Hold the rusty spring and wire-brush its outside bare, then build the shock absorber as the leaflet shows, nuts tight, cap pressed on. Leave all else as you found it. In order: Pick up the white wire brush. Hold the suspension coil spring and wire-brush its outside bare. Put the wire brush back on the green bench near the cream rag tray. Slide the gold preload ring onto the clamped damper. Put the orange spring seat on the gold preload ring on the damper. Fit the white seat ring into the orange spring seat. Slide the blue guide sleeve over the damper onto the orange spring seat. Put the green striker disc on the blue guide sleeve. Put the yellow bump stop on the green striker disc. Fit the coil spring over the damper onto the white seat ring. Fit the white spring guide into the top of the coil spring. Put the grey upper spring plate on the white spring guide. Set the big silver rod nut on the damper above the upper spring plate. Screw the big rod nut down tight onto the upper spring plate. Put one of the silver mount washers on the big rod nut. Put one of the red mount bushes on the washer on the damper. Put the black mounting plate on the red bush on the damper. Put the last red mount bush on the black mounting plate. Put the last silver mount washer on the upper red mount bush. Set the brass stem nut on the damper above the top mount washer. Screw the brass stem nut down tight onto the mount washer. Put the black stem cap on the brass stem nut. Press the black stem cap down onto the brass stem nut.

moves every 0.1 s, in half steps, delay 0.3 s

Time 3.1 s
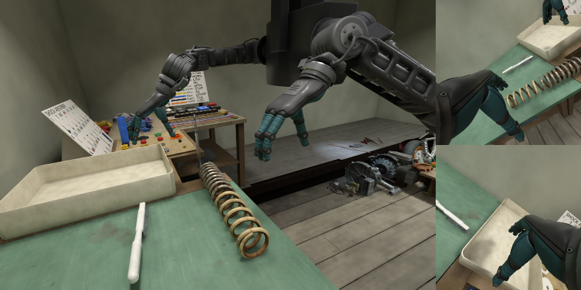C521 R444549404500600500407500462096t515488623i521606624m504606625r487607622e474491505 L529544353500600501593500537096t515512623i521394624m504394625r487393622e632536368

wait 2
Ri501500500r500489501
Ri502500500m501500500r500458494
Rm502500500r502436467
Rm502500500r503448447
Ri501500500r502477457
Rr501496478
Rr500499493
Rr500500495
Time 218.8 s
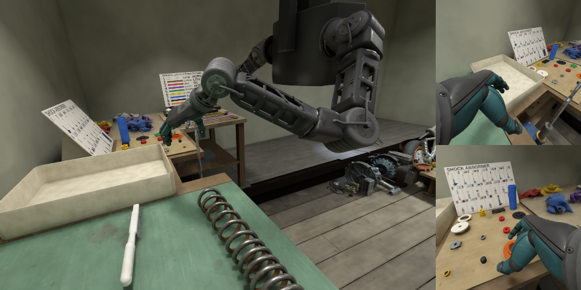C521 R437574533490579439401500516040t515509625i515585626m506544575r490540566e532506614 L470548398498587550600500504084t515503624i521404626m504404626r488403622e577545375

Re497494500
hold
hold
hold
hold
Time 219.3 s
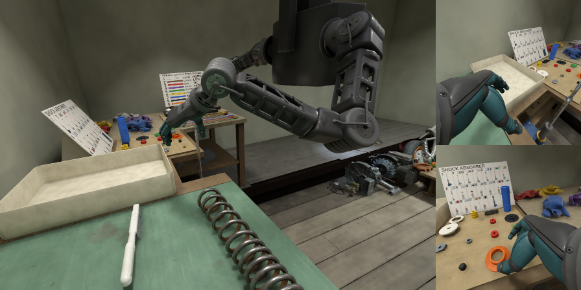C521 R433575540492579439401500513040t515509625i515585626m506544575r490540566e529499614 L470548398498587550600500504084t515503624i521404626m504404626r488403622e577545375

R503502500
hold
hold
hold
R497506491
R496512484
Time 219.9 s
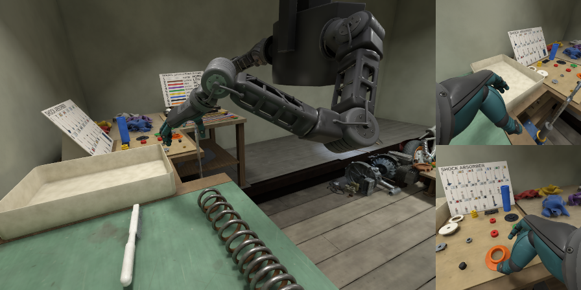C521 R434575540492579439401500514040t515509625i515585626m506544575r490540566e529500614 L471548398498587550600500504084t515503624i521404626m504404626r488403622e577545375

R492516474
R492522469
R493526467
R496532476
R499528487
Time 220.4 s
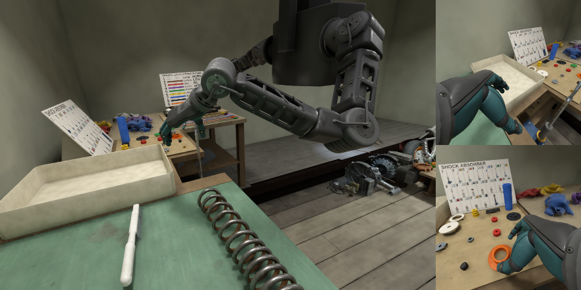C521 R432578535492579439401500514040t515509625i515585626m506544575r490540566e527505612 L470548398498587550600500504084t515503624i521404626m504404626r488403622e577545375

R499522496
R500514500
hold
hold
R500500500t500503500i500498500
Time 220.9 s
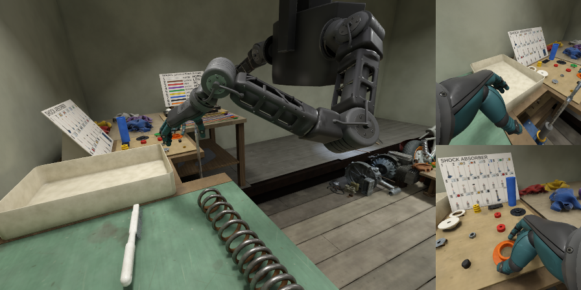C521 R432585532492579439401500514040t515509625i515585626m506544575r490540566e527515609 L470548398498587550600500504084t515503624i521404626m504404626r488403622e577545375

Rt500504500i500497500
Ri500496500
Rt500503500i500496500
Rt500503500i500496500
Rt500503500
Ri500496499m500500499r500500499
Ri500499500
hold
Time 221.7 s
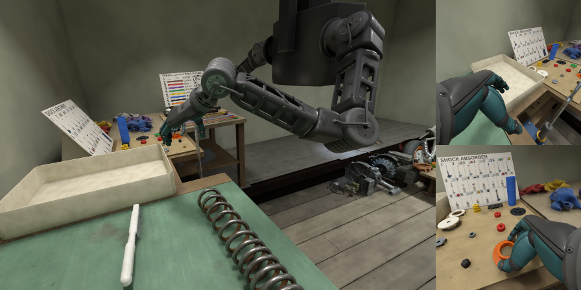C521 R432585532492579439401500514030t515515625i515577625m506544574r490540566e528515609 L470548398498587550600500504084t515503624i521404626m504404626r488403622e577545375

R500504500
R500508500t500503500i500496500r500500501
Rt500505500i500494500
R500506500
Rt499505500i499497500
Rt499506499i500495499r500500499
Rt500513498i501488498m500500498r500500497
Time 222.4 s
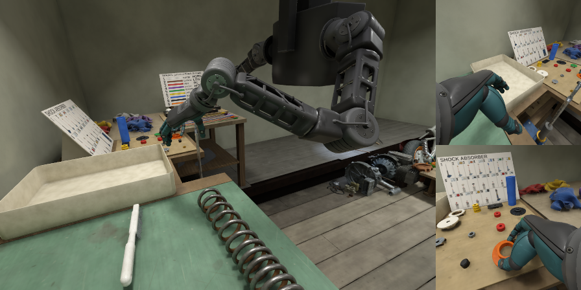C521 R431586532492579439401500514027t516517625i516575626m506543574r490540566e527516609 L470548398498587550600500504084t515503624i521404626m504404626r488403622e577545375

R503504500t500519496i502482496m500500497
R503494500m500500497r500500497
R503478500t500519496i502482496m500500497r500500497
R504454490t501514498i501486497m500500497
R509438477t502512498i501487497m500500497r500500497
R520434455t502513498m500500497r500501497
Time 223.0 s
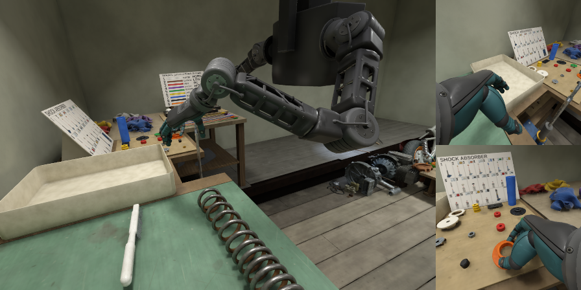C521 R432585532492579439401501514024t515519624i516573626m506543571r490540563e527514609 L471548397498587550600500504084t515503624i521404626m504404626r488403622e577545375

R530438434t502515497i501485497m500500497
R536440420t502517497i502483497m500500497r500501497
R536440417t502519496i502482496m500500497e493532484
R536440420m500501498r500501498e486532480
R536440420m500501498e480538474
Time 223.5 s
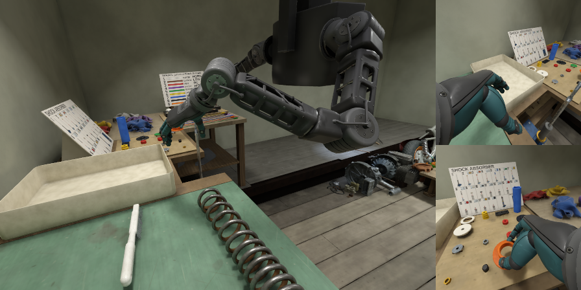C521 R437569521492579439401500514024t515519625i515573625m506544566r490541559e528514610 L471548398498587550600500504084t515503624i521404626m504404626r488403622e577545375

R538442418t502518496r500501499e476546464
R538442418e471550456
R538442418e464552446
R539444417e458552434
R538446416e454548425
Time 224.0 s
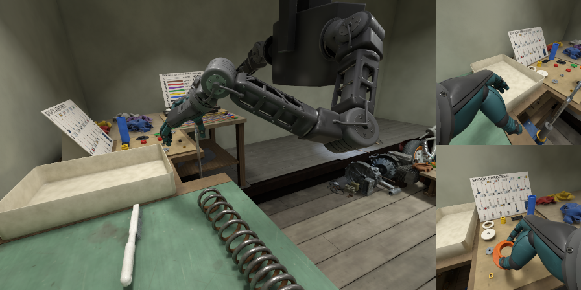C521 R447553498492579439401500514025t515519624i515573626m506545563r490543556e522525601 L471548398498587550600500504084t515503624i521404626m504404626r488403622e577545375

R538446416
R539448414
R539452414
R541456413
R542460411
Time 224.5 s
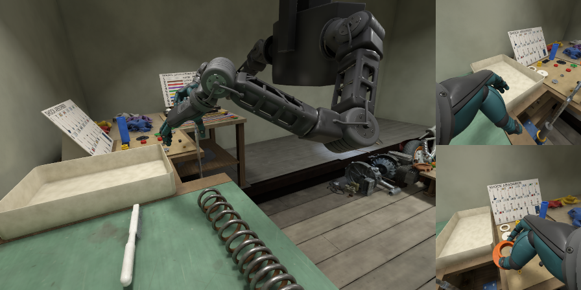C521 R457538476492579439401500514025t516519624i515573626m506545563r490543556e510538580 L470548398498587550600500504084t515503624i521404626m504404626r488403622e577545375

R542472409500498500500e464508395
R542488409e474504402
R532518430e496510436
R520550458e516518479
R510574485e525522514
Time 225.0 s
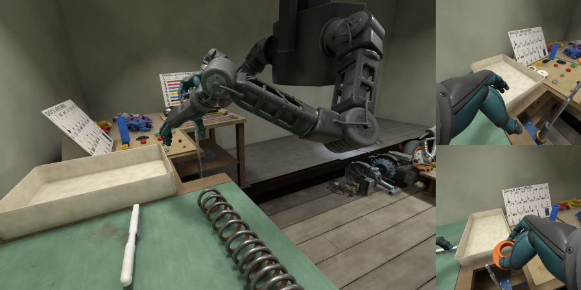C521 R468529454492579439401500513024t516519624i515573626m506545563r490543556e501542556 L471548397498587550600500504084t515503624i521404626m504404626r488403622e577545375

R503584497e529522530
R499592501e532522536
R499600501e535520536
R501604501e535518530
R500606500e532518524
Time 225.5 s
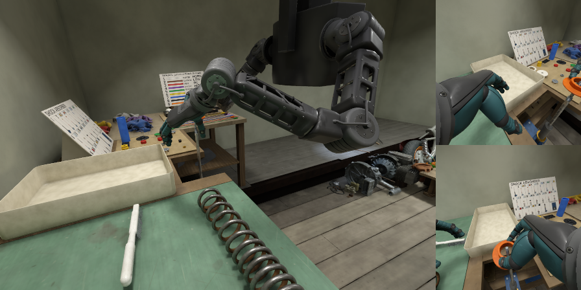C521 R473545443492579439401500513024t516519624i515573626m506545563r490543556e506548553 L471548398498587550600500504084t515503624i521404626m504404626r488403622e577545375

R500606500e531518517
R499604501e530516513
R499604501e528514509
R500606500e527514502
R500602500e524514496
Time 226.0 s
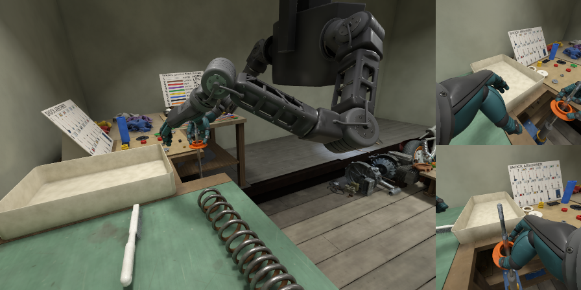C521 R473574443492579439401501513024t516519624i515573626m506545563r490543556e515553559 L471548398498587550600500504084t515503624i521404626m504404626r488403622e577545375

R501594501e521514493
R501572501e517512492
R500548500e511508492
R500524500e506504494
Re501502499
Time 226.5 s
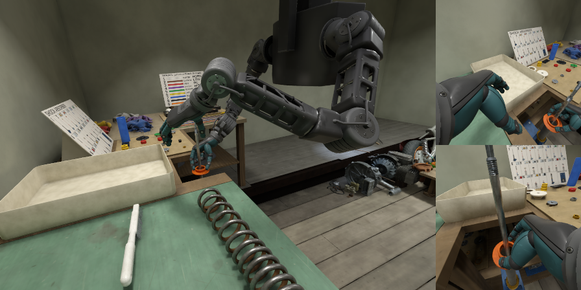C521 R473601443492579439401501513024t516519624i515573626m506545563r490543556e521556558 L471548398498587550600500504084t515503624i521404626m504404626r488403622e577545375

hold
hold
hold
hold
R497498500
hold
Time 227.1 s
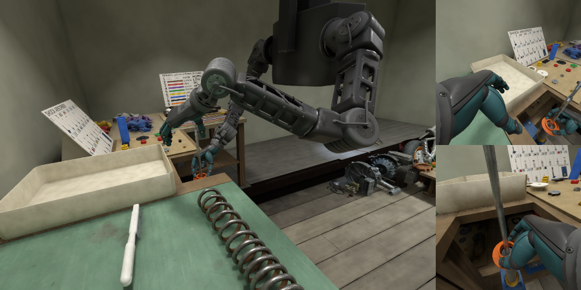C521 R473606443492579439401501513024t516519624i515573626m506545563r490543556e522557558 L471548398498587550600500504084t515503624i521404626m504404626r488403622e577545375

hold
R500498500
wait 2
R499506499
R497516497
R499526499
R500534500
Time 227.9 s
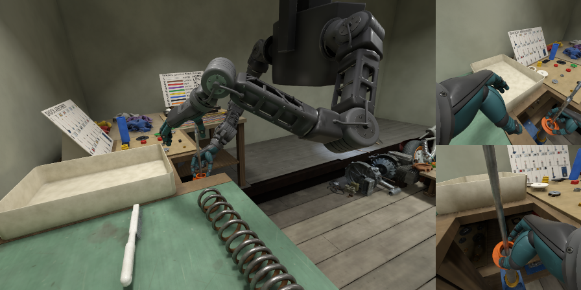C521 R472606443492579439401501513024t516519624i515573626m506545563r490543556e522557557 L470548398498587550600500504084t515503624i521404626m504404626r488403622e577545375

R500556503e510508487
R500578500e513510479
R500592500e517514469
R500598500e522516462
R499598501e522514456
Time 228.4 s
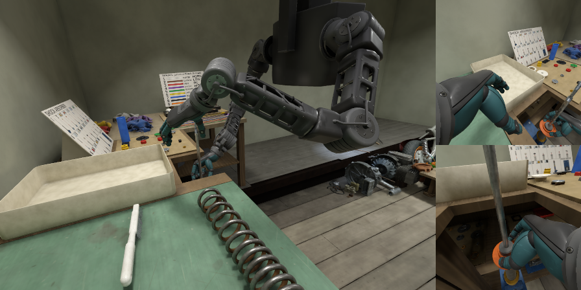C521 R472619443492579439401501513025t516519624i515573626m506545563r490543556e524559554 L471548398498587550600500504084t515503624i521404626m504404626r488403622e577545375

R500590500e519512454
R500570500e513508459
R499548501501502501500e509506469
R499530501
R500520500500500500500
